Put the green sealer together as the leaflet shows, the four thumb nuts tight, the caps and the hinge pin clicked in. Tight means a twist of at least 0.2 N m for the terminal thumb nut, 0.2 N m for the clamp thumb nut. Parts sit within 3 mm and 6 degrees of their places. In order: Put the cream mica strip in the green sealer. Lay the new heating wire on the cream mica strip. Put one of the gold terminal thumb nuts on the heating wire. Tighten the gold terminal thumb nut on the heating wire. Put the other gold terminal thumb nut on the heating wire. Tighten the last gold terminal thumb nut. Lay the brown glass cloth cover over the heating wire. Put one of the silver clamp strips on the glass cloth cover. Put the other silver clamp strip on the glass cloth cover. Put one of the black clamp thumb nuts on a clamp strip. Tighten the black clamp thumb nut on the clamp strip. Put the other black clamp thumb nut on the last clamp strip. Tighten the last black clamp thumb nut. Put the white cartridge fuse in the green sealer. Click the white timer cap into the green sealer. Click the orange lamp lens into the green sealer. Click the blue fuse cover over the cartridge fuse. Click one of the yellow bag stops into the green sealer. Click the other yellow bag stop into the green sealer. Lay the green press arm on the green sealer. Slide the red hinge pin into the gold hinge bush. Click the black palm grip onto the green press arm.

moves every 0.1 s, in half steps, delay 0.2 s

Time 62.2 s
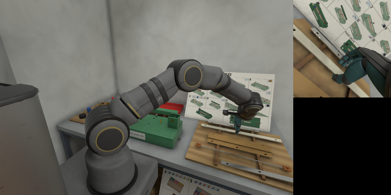C520 R603596407502600504547496588032t513517604i518561605m503562605e524517360

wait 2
Rt500504500i500495500m500495500
hold
Rm500495500
Rt500503500i500495500m500495500
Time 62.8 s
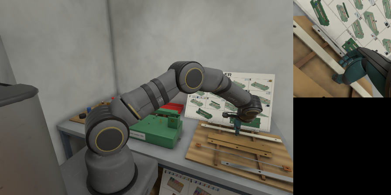C520 R603598407502600504547496588031t513518604i518561605m503561605e525518360

Rt500503500i500495500m500495500
Ri500495500m500495500
Rt500498500i500499500m500497500
Rt500504499i500497499m500499499
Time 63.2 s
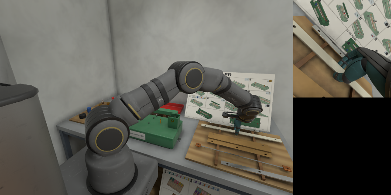C520 R603598407502600504547496588021t513522604i518555605m503555605e525518360

Rt501510498i500495498m500498499
Rt501515496i500492497m500497498
R500494500
R500488500i499492498m500495499
R500480500
R500476500t501512497m500495498
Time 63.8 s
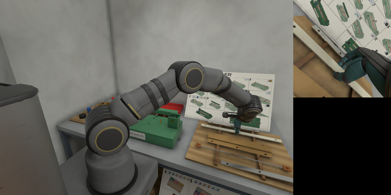C520 R603598407502600504547496588018t513523604i518553605m503553605e525518360

R500478500i500491497
hold
hold
hold
